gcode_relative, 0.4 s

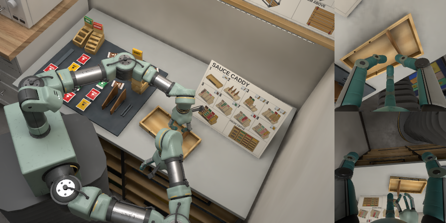R 402 -209 238, 0 0 -100, 0 100 0, 142, tips 0 -82 147, 71 41 147, -71 41 147. L 592 5 108, 1 -1 -100, 40 -92 2, 21, tips 0 21 146, 14 -9 146, -15 -9 146. Base. Camera 60 -706 1575, 29 46 -84, 90 -42 9

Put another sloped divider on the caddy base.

T1 G91 G1 X0.0 Y0.7 Z0.1
T2 G91 G1 X-62.1 Y90.9 Z0.7 A-0.2 B0.1 C2.9 S26.7
T2 M100 (thumb) 0.0 -1.6 0.0
